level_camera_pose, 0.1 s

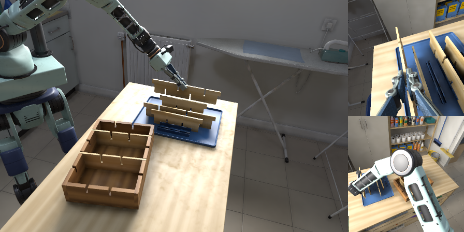R 80 571 1032, 70 69 -19, -26 1 -96, 5. Base. Camera 699, 4 59 81, 100 -7 0
R520643508570569481474501404005 B500500500

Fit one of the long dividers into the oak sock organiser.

R516634501568569475465501407000
